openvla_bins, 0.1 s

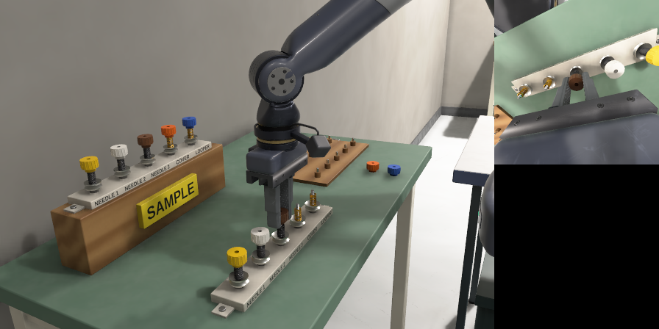R 52 82 765, 5 93 35, -55 32 -77, 25. Base. Camera 410, -5 -94 -35

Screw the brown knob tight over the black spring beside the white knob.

128 128 128 130 169 143 45 128 128 128
